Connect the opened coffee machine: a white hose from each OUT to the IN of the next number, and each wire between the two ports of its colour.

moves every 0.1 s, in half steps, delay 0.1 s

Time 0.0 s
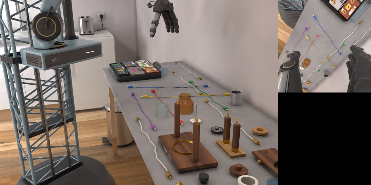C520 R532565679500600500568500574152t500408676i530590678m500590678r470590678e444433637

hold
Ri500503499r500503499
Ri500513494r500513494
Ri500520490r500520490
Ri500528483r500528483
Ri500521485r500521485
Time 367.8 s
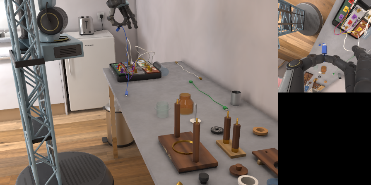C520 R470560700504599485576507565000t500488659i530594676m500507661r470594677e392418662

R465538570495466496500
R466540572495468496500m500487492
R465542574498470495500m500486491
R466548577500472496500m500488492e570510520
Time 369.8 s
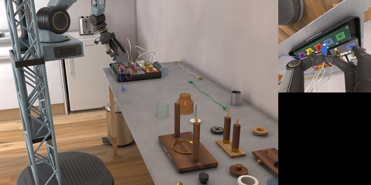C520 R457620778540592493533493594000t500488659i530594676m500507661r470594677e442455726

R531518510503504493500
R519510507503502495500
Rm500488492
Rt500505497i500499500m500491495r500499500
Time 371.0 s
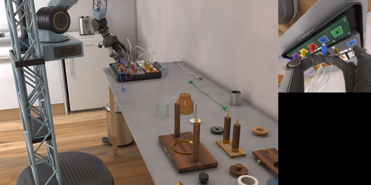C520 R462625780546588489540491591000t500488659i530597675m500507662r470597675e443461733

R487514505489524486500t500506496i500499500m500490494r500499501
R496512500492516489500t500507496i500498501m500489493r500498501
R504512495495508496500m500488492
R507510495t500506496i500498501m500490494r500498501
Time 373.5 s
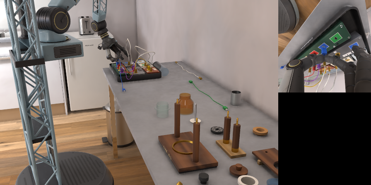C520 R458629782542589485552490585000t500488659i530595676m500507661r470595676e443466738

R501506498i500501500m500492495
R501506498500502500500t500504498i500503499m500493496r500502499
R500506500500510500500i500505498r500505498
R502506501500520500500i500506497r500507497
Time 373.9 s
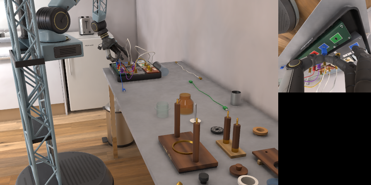C520 R458629782542589485552490585000t500488658i530595676m500507661r470594676e443466739

R502508501500524500500i500507497m500493497r500507497
R503506499500524500500t500503498i500506497m500494497r500507497
R501506498500522500500i500505497r500506497
R501506498500520500500i500504497r500505497
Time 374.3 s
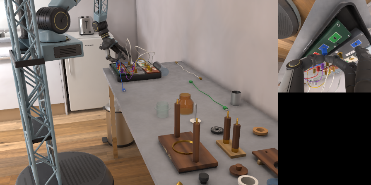C520 R458630782540589479564489576000t500488658i530603673m500507661r470603673e443468740

Ri500504497
R503506499r500503498
R504506497498502499500i500503499
Ri500502499r500502499
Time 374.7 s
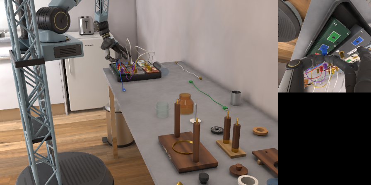C520 R458630782538589476571489570000t500488658i530607669m500507661r470607670e444469740

hold
R501504498r500501499
R501506498500502500500i500501499
R502506496500508500500
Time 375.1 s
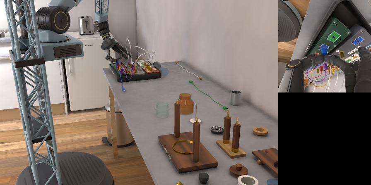C520 R458630782538589475571490570000t500488658i530609669m500507661r470609669e444469741

R503508495500514500500
R505508494500516500500
R505508494500516500500r500501500
R504508495500516500500
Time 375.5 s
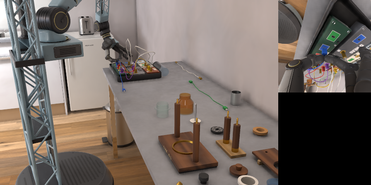C520 R458630781536589472576489564000t500488658i530610668m500507661r470610668e445470741

R504508495500516500500
hold
R504510497
Rr500500499
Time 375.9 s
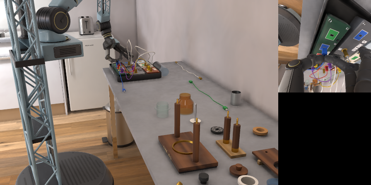C520 R458630781533589469582489556000t500488658i530610668m500507660r470611668e445471741

R503508499
hold
hold
hold
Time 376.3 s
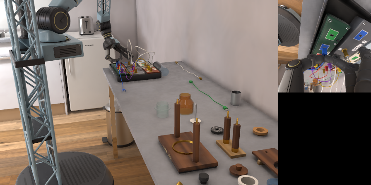C520 R458631781533589469582489556000t500488658i530610668m500507660r470610667e446471741

Rr500500501
hold
R504512497
R504514495
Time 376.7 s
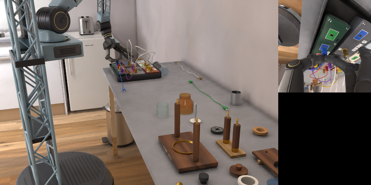C520 R458631781533589469582489556000t500488658i530610668m500507660r470611667e446471741

R504518495
R507522495r500500499
R507524495
R507526495r500499500
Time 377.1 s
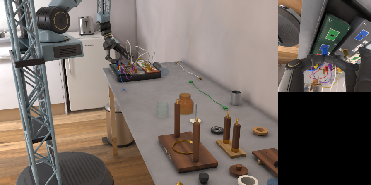C520 R458631780533590470582489556000t500488657i530610668m500507659r470610668e446471741

R507528495
R506524496r500500501
R506528496
R507532495
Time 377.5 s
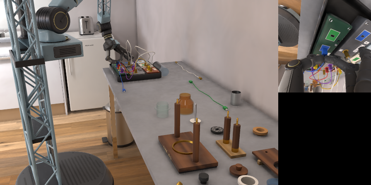C520 R459632780532590470582489556000t500488656i530610668m500508659r470611667e446472742

R507536495r500499500
R509538495r500501499
R501502503500500500500t500503502r500500499
hold
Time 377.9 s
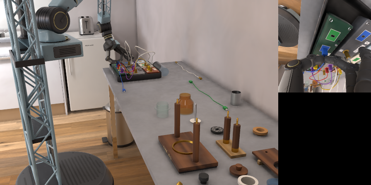C520 R459633780532590470582490556000t500488655i530610668m500508658r470611667e446472742

Rr500499501
hold
hold
hold
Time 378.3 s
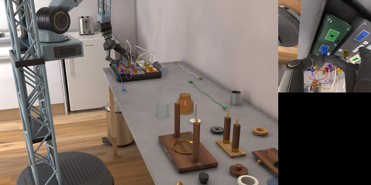C520 R459632780532590470582490556000t500488657i530610668m500507660r470611668e446471741

R501506498
R501504498
hold
R501504498
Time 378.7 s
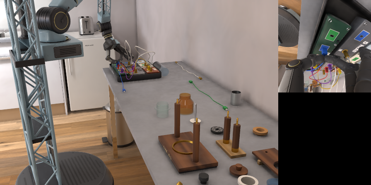C520 R459632781532590470582489556000t500488658i530610668m500507661r470611668e446471741

hold
hold
hold
R500500500
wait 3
R500500500
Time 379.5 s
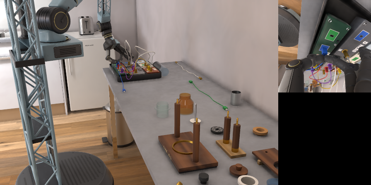C520 R459632781532590470582490556000t500488658i530610668m500507661r470610668e445471741

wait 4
Rt500502499i500502499m500496498r500501499
Rt500497499i500507495m500503498r500507495
Rt500491500i500511492m500511499r500512491
Rt500490500i500512491m500513499r500513490
Rt500492500i500509493r500508493
hold
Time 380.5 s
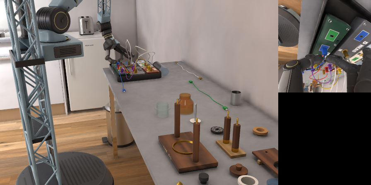C520 R459632781532590470582490556010t500482658i530621660m500515660r470621660e445471741

hold
Rr500504497
R496496505500494500500
R486490511500486500500r500503497
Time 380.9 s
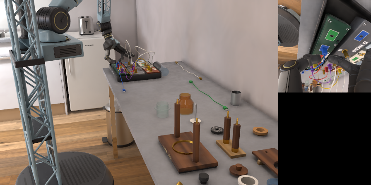C520 R459632781532590470582489556019t500478657i530625657m500520660r470622659e445471741

R472478518500474500500
R461464521501462503500
R453446511505452509500
R449428491507444517500e491420427
